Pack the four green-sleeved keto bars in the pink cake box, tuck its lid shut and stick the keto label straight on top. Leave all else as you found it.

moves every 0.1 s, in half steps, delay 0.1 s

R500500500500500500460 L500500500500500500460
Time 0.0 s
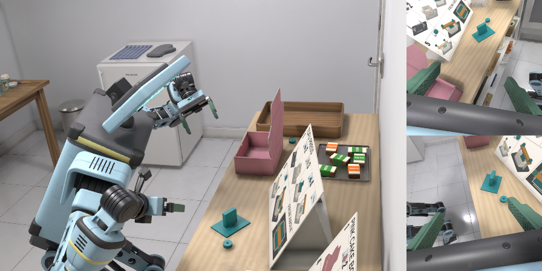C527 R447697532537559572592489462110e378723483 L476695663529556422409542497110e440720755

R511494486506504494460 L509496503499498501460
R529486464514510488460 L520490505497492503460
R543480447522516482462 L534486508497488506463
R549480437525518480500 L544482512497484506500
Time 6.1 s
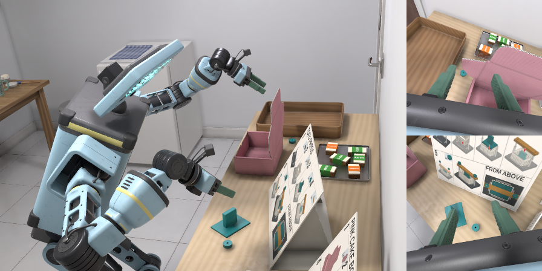C527 R492692542562568539553500415058e402687478 L541681711577562489485501401062e449696750

R500458500e503468503 L500460497e494456497
R500464500e502472504 L500466500e493460496
R500464500e502470504 L500464500e491458495
R501470499e497470506 L501472501e487460496
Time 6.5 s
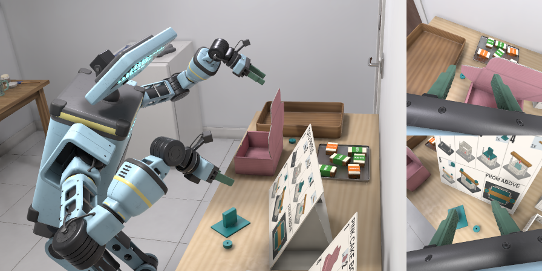C527 R492683542563568539553499415058e403680479 L540672711577562489485500401062e448686750

R501488501500500503500e497480506 L503492500500500503500e489472497
R501502501e502494504 L503506500
hold
hold
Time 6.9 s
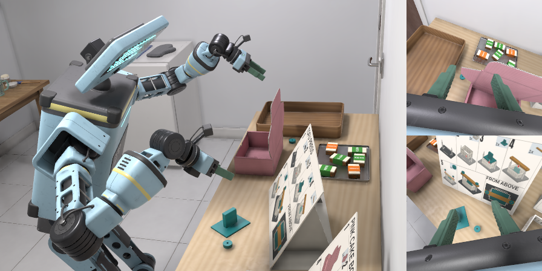C527 R493680542562569539553500415058e402676480 L541670711576564489485500401062e445680749

hold
hold
hold
B500502498
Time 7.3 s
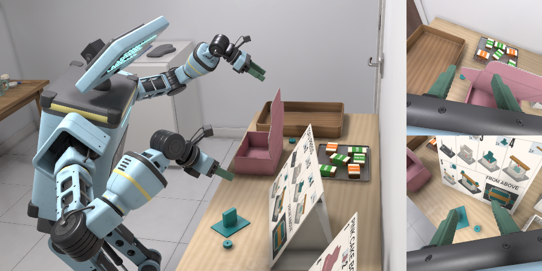C527 R493679542562568539553500415058e402676480 L541669711577563489485500401062e446680749

B500504495
B500507491
B500510488
B499513484
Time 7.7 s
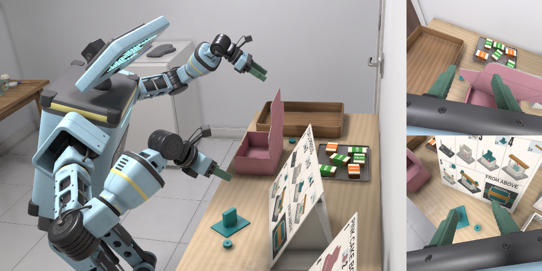C527 R491679542563568537551500414058e400676481 L543669710576563487483500401062e447680750

B499516481
B500518479
B500520476
B499523473
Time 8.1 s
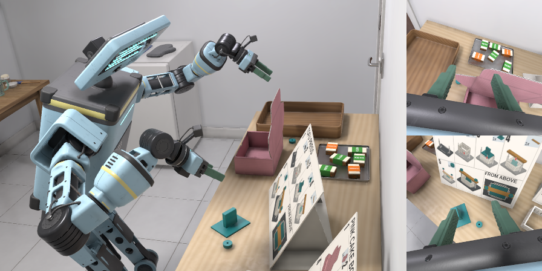C527 R486679542565568534546500411058e393676487 L548669707576563483478500403062e455680752

B499525470
B500527467
B500529465
B500531463
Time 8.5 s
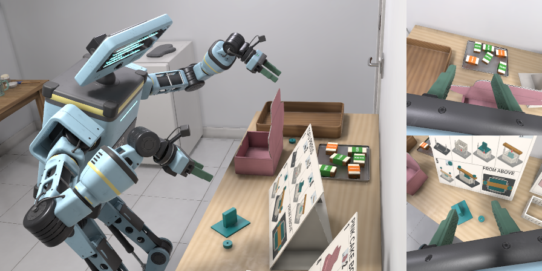C527 R478679544568568527538500407058e381676497 L555669702574563476468500405062e466680755

B500532461
B500533459
B500535457
B500537456
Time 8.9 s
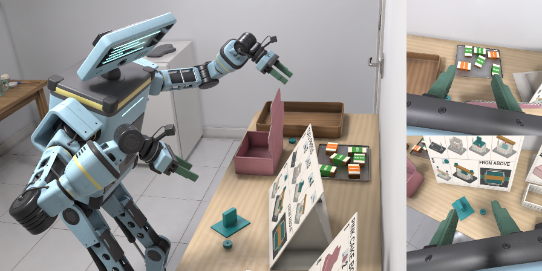C527 R469679546571568519526500403058e366676511 L565669693570563467457500410062e483680758

B499538455
B499538454
R500500500 B500539453
B500539453
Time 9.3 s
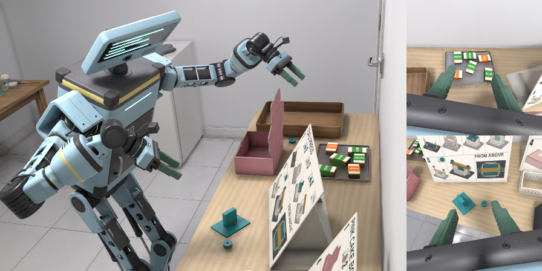C527 R458679551573568509512500401058e352676531 L574669684565563457445500417062e501680759

B500540452
B500539453
L500500500 B500539453
B500539453
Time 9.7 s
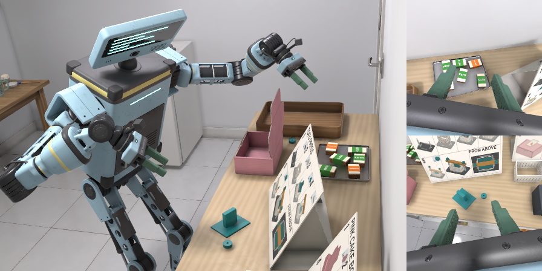C527 R449679557573568498498500400058e340676552 L582669672558563449433500425062e521680757

B500538454
B500537455
B500537456
B500535458
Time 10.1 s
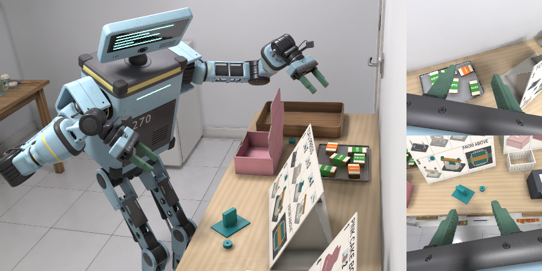C527 R440679565572568488483500401058e332676575 L588669659550563441423500436062e540680751

B500534459
B500533460
B500531462
B500529465
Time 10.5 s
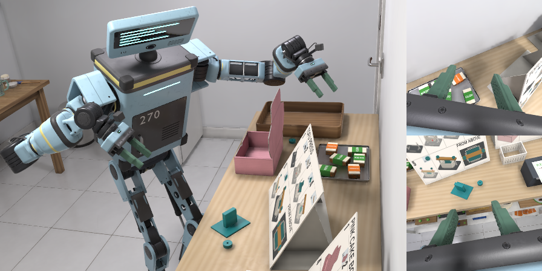C527 R433679572570568479471500404058e327676597 L592669647542563435416500446062e556680745

B499527468
B499525470
B500523472
B500521475
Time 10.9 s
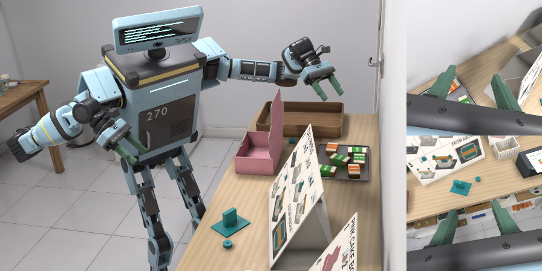C527 R428679579567568471461500408058e325676618 L594669637535563431411500455062e570680737

B499518478
B499515481
B500513484
B500511488
